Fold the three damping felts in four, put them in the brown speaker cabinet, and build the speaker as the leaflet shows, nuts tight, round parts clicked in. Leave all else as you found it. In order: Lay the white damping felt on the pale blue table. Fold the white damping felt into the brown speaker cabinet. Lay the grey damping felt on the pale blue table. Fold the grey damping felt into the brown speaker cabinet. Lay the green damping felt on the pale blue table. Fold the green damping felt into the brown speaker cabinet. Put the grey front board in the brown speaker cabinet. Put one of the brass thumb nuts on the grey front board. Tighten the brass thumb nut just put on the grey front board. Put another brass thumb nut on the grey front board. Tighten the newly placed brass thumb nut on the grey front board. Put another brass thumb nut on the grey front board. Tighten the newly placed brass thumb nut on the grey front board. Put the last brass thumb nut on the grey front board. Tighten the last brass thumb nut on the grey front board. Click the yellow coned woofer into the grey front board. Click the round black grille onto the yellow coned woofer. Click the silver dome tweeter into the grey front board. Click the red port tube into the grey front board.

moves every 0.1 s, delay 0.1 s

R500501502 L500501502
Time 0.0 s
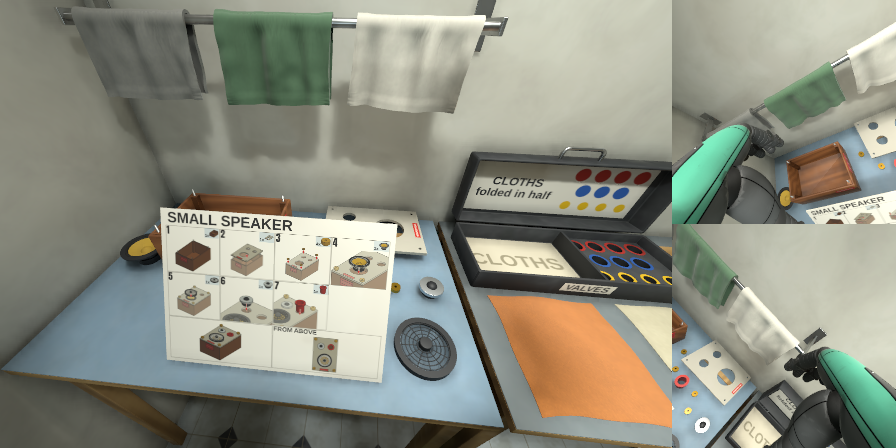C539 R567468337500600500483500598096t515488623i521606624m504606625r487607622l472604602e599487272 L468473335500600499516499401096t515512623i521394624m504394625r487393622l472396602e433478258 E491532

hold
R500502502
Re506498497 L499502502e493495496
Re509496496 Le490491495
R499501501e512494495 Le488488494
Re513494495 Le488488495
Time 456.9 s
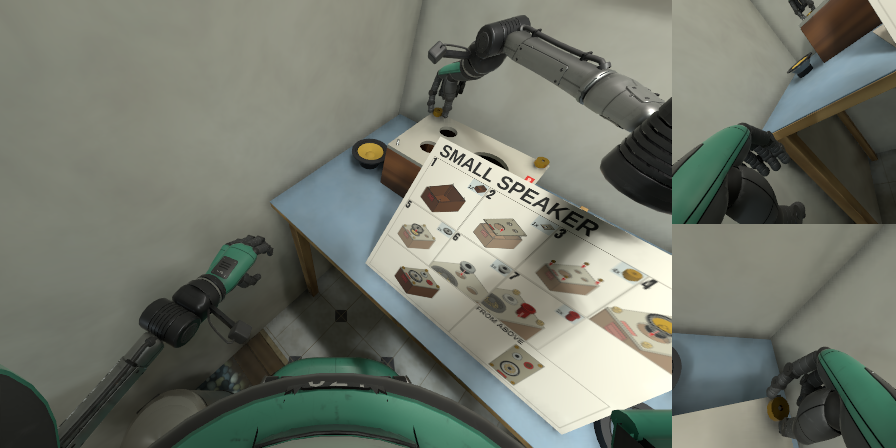C557 R569596406500600500491500600003t501533625i529556625m506544569r490541562l478541556e585542299 L460636312514591538467541415046t515483624i521423625m504423625r487423621l473421609e408587198 E500550

Rt511507499i495491497
Rt511507499i495492497
Rt511507498i494492496
Rt512509498i494492496
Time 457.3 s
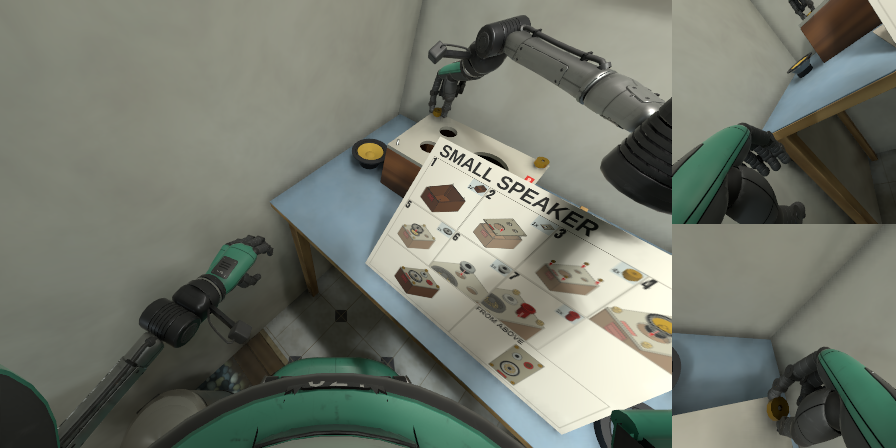C557 R569596406500600500491500600004t504532624i527556626m506544569r490541562l478541556e585542299 L460636312514591538467541415046t515483624i521423625m504423625r487423621l473421609e408587198 E500550

Rt512510497i494491495
Rt512511497i494491496
Rt512512497i495490496
Rt510513496i496489496
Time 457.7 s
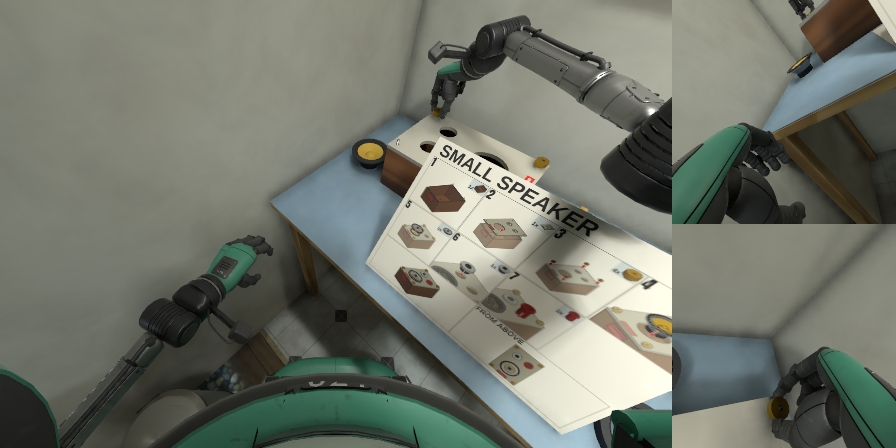C557 R569596406500600500491500600009t508528624i521560626m506544569r490541562l478541556e585542299 L460636312514591538467541415046t515483624i521423625m504423625r487423621l473421609e408587198 E500550

Rt509514496
Rt503499499i498502500
Rt501496499i500505500
Rt500496500i501505500
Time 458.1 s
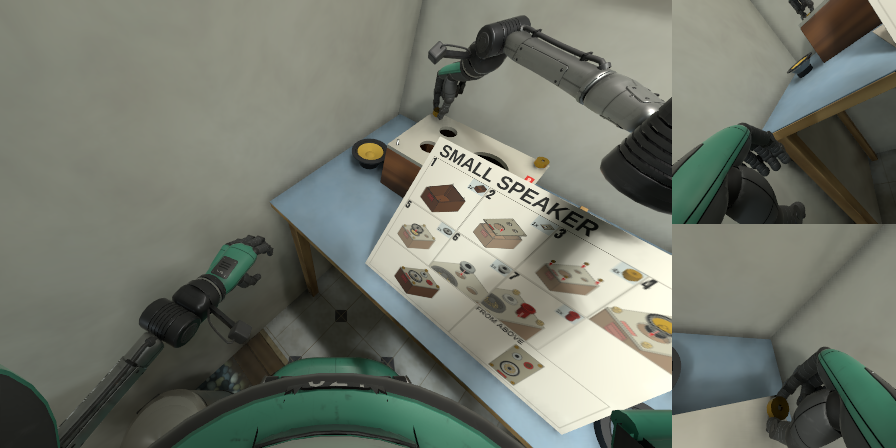C557 R569596406500600500491500600013t515526624i515562626m506544569r490541562l478541556e585542299 L460636312514591538467541415046t515483624i521423625m504423625r487423621l473421609e408587198 E500550

Rt495498500i506502500
Rt489502500i511498500
Rt486507500i513494500
Rt489508500i509493500
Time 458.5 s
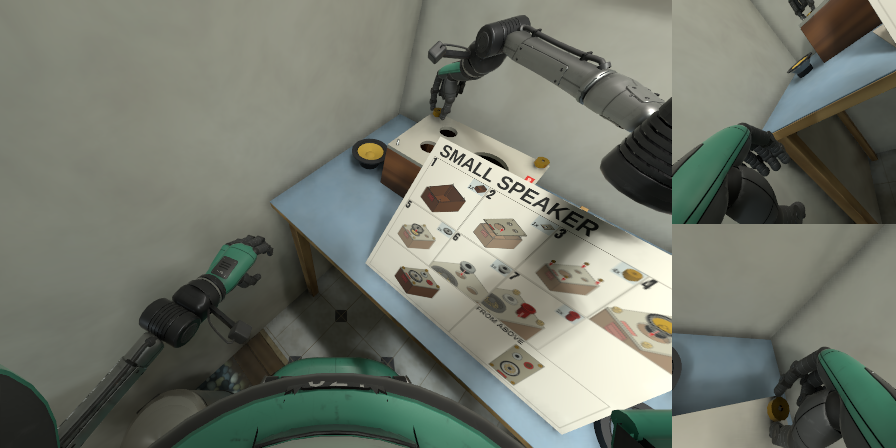C557 R569596406500600500491500600015t507524624i524564626m506544569r490541562l478541556e585542299 L460636312514591538467541415046t515483624i521423625m504423625r487423621l473421609e408587198 E500550

Rt497509500i502492499
Rt505511499i496489497
Rt510512498i493487496
Rt511508499i494491497
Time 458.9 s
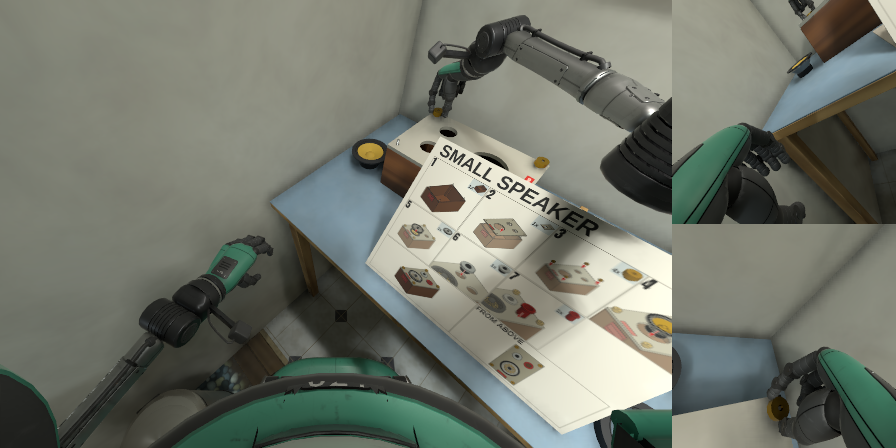C557 R569596406500600500491500600002t501533624i529556625m506544569r490541562l478541556e585542299 L460636312514591538467541415046t515483624i521423625m504423625r487423621l473421609e408587198 E500550

Rt511508499
Rt511508499
Rt512509498i495492496
Rt512509498i494491496
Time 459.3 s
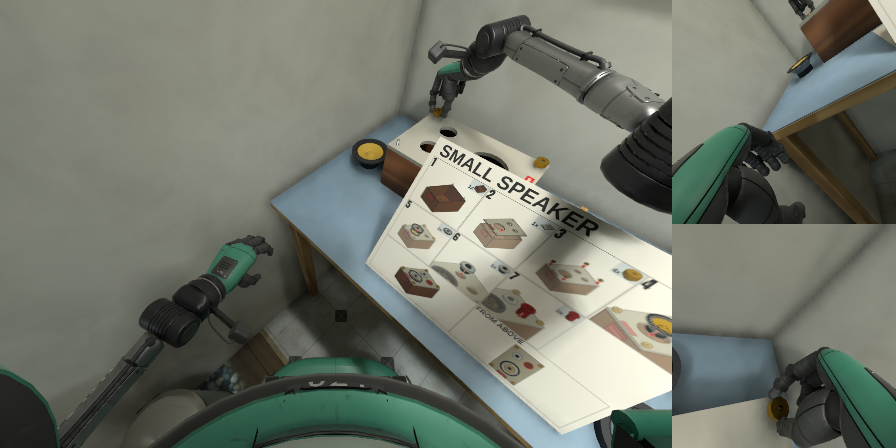C557 R569596406500600500491500600004t503531624i526557626m506544569r490541562l478541556e585542299 L460636312514591538467541415046t515483624i521423625m504423625r487423621l473421609e408587198 E500550

Rt513510497i494491496
Rt512511497i494490496
Rt512513496
Ri497488496
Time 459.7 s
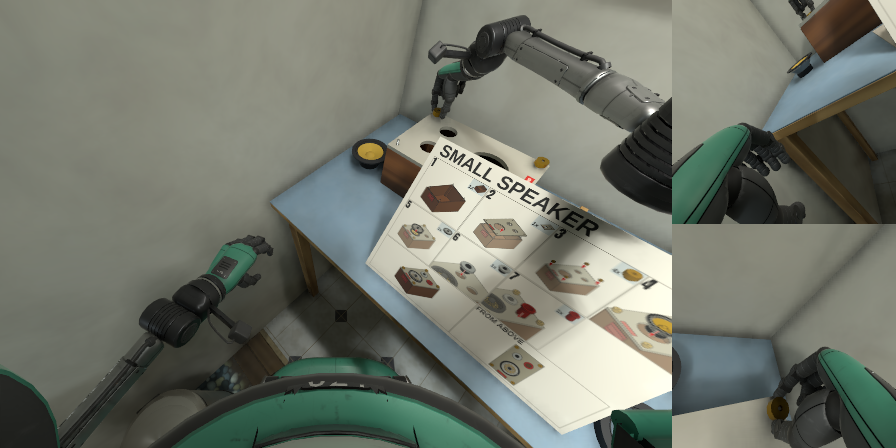C557 R569596406500600500491500600010t509528624i520560626m506544569r490541562l478541556e585542299 L460636312514591538467541415046t515483624i521423625m504423625r487423621l473421609e408587198 E500550

Rt504501500i497501500
Rt503498500i499504500
Rt502497499i500504499
Rt498498499i503503499
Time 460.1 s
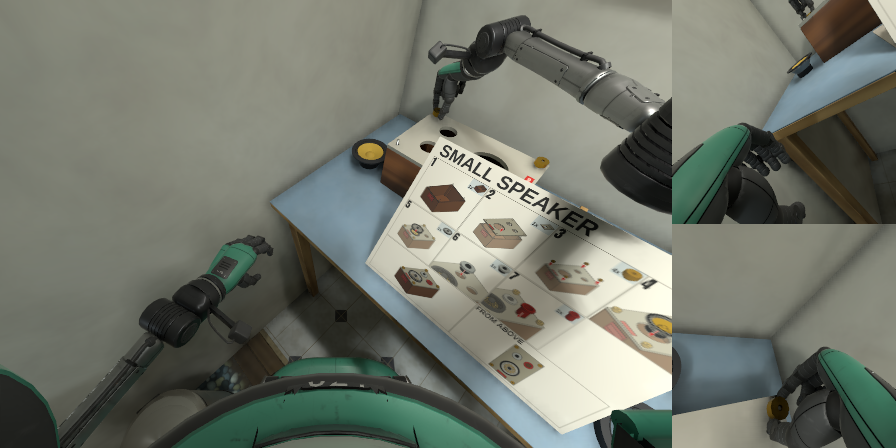C557 R569596406500600500491500600014t514525625i515563626m506544569r490541562l478541556e585542299 L460636312514591538467541415046t515483624i521423625m504423625r487423621l473421609e408587198 E500550

Rt491500500i508500500
Rt487504500i513496500
Rt487507500i512493500
Rt494508500i506492500
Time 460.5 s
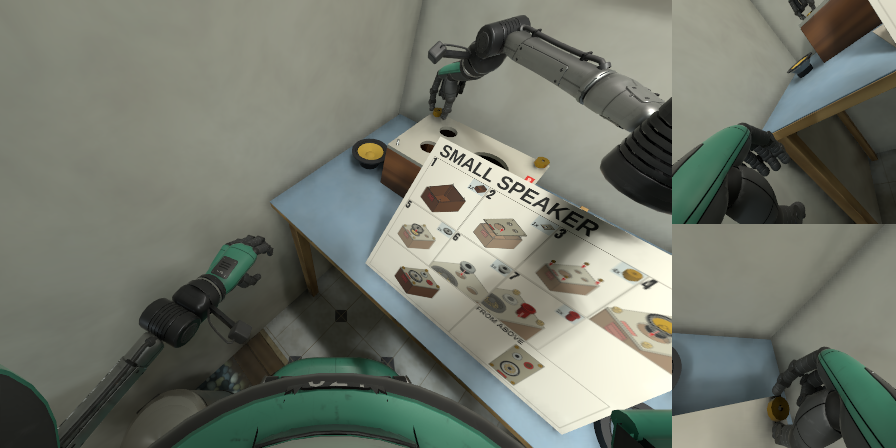C557 R569596406500600500491500600013t504526624i527563626m506544569r490541562l478541556e585542299 L460636312514591538467541415046t515483624i521423625m504423625r487423621l473421609e408587198 E500550

Rt502510500i498491499
Rt509512499i494488497
Rt510512498i493488496
Rt511508499i494491497
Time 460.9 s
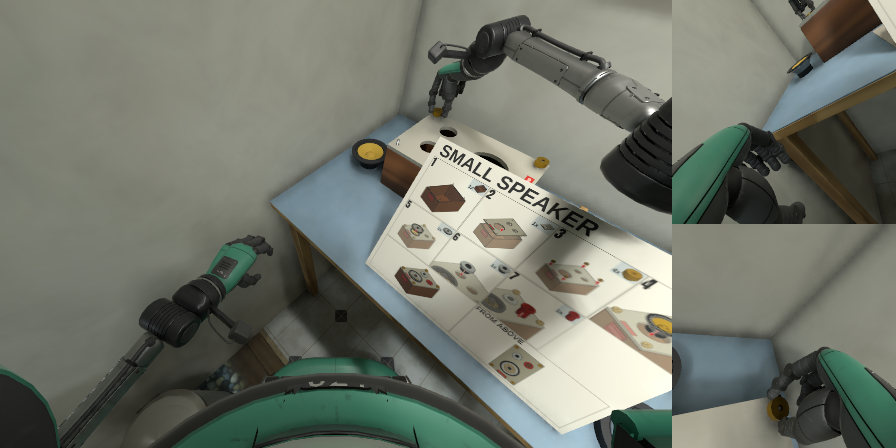C557 R569596406500600500491500600003t502532624i529556626m506544569r490541562l478541556e585542299 L460636312514591538467541415046t515483624i521423625m504423625r487423621l473421609e408587198 E500550

Rt511508499
Rt511508498i494491496
Rt512509498i494491496
Rt513510497i494491495
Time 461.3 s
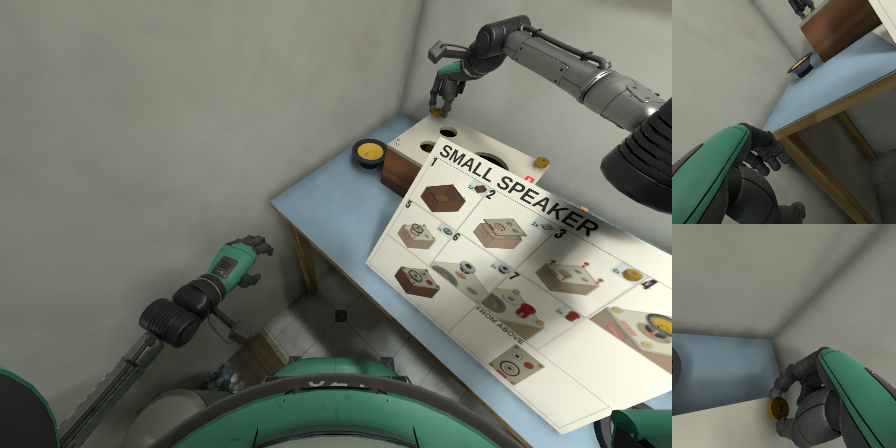C557 R569596406500600500491500600006t504530624i525558626m506544569r490541562l478541556e585542299 L460636312514591538467541415046t515483624i521423625m504423625r487423621l473421609e408587198 E500550

Rt513511497i495490496
Ri496489496
Rt511514496i497488496
hold
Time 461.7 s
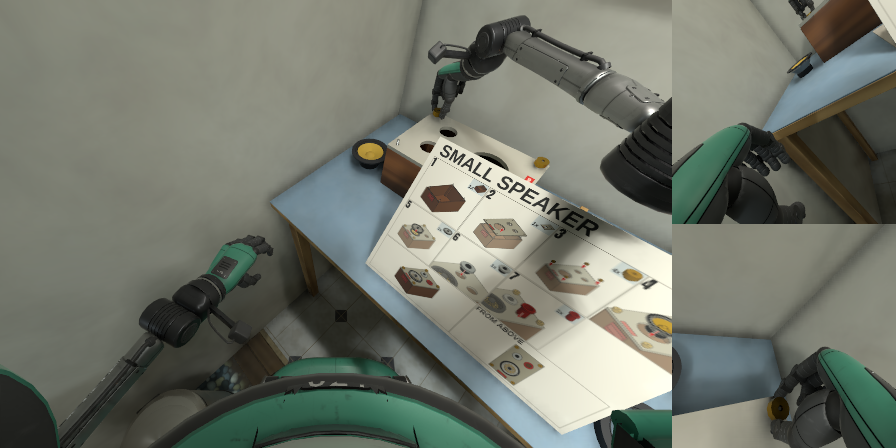C557 R569596406500600500491500600011t510527625i518561626m506544569r490541562l478541556e585542299 L460636312514591538467541415046t515483624i521423625m504423625r487423621l473421609e408587198 E500550

Rt505499500i498502500
Rt503496500i499505500
Rt501497500i501505500
Rt494499500i506502500
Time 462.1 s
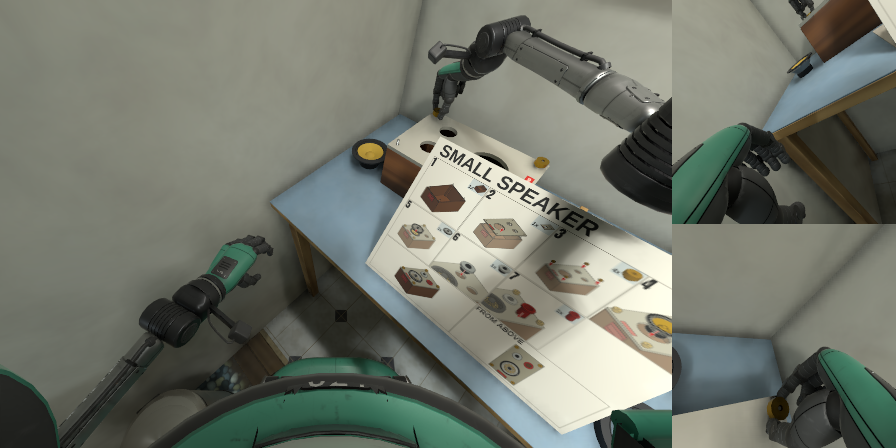C557 R569596406500600500491500600015t515524624i516564626m506544569r490541562l478541556e585542299 L460636312514591538467541415046t515483624i521423625m504423625r487423621l473421609e408587198 E500550

Rt488503500i511498500
Rt486506500i513494500
Rt491508499i509493499
Rt499509499i501491498
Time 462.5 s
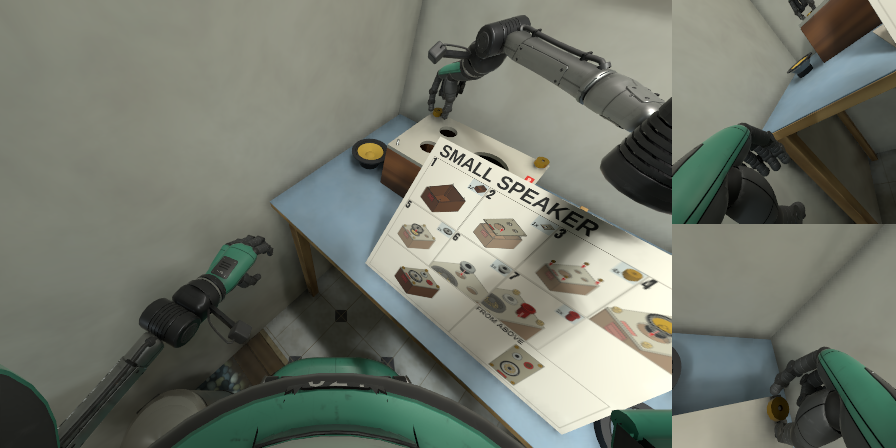C557 R569596406500600500491500600011t501527625i529562626m506544569r490541562l478541556e585542299 L460636312514591538467541415046t515483624i521423625m504423625r487423621l473421609e408587198 E500550

Rt507511499i495489497
Rt510512499i493487497
Rt511508500i495491498
Rt511508499i495492497
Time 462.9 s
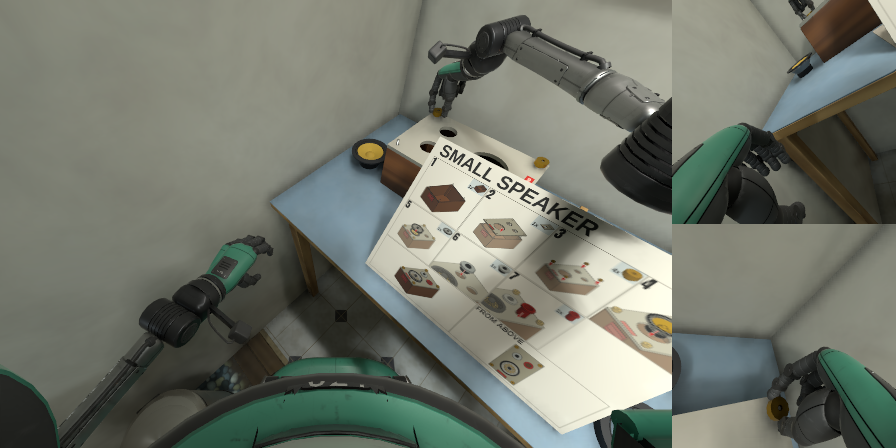C557 R569596406500600500491500600002t502533624i528555626m506544569r490541562l478541556e585542299 L460636312514591538467541415046t515483624i521423625m504423625r487423621l473421609e408587198 E500550

Ri494492496
Rt512508498i494492496
Rt513509497i494492496
Rt514510497i494491496
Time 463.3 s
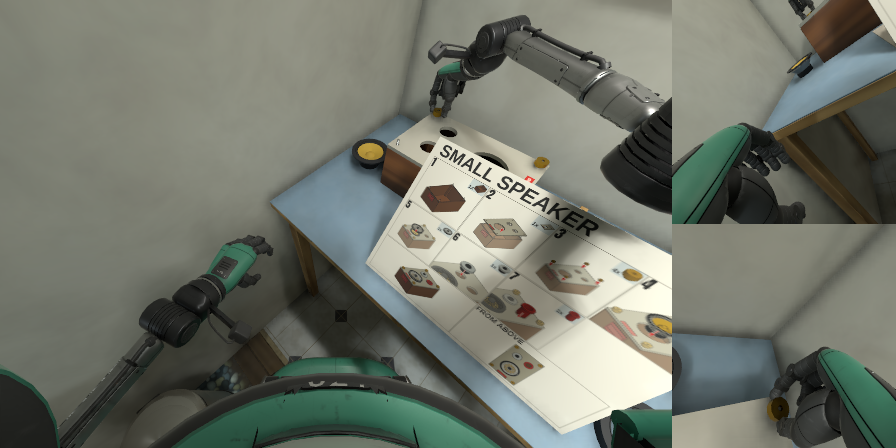C557 R568596406500600500491500600005t503531624i525557626m506544569r490541562l478541556e586542299 L460636312514591538467541415046t515483624i521423625m504423625r487423621l473421609e408587198 E500550

Ri495491496
Rt514512497i496490496
Ri497489496
Rt509498500i496503500
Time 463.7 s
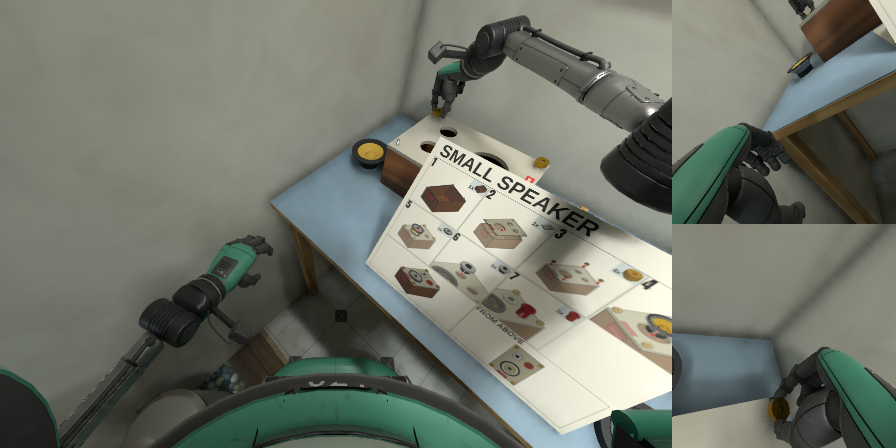C557 R568596406500600500491500600009t507529624i518560625m506544569r490541562l478541556e586542299 L460636312514591538467541415046t515483624i521423625m504423625r487423621l473421609e408587198 E500550

Rt509495500i498505500
Rt506496500i499505500
Rt498498500i504503500
Rt490501500i509499500
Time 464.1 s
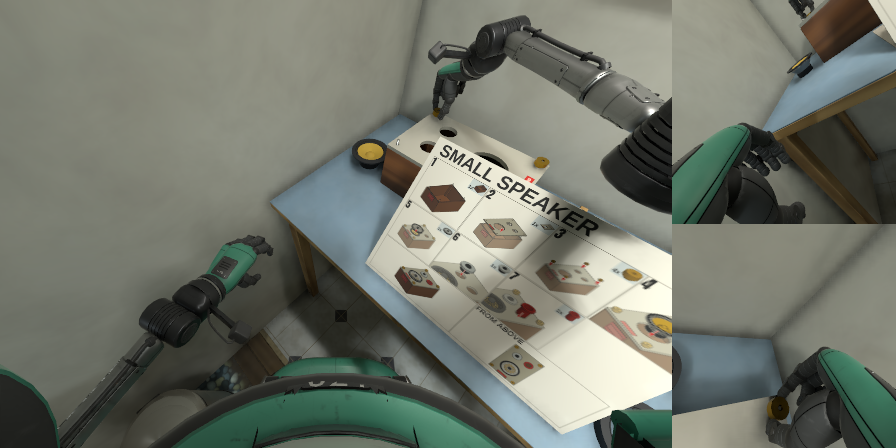C557 R569596406500600500491500600016t515524624i516565626m506544569r490541562l478541556e585542299 L460636312514591538467541415046t515483624i521423625m504423625r487423621l473421609e408587198 E500550

Rt486505500i513495500
Rt488507500i511493500
Rt496509500i505492499
Rt504511499i497490498
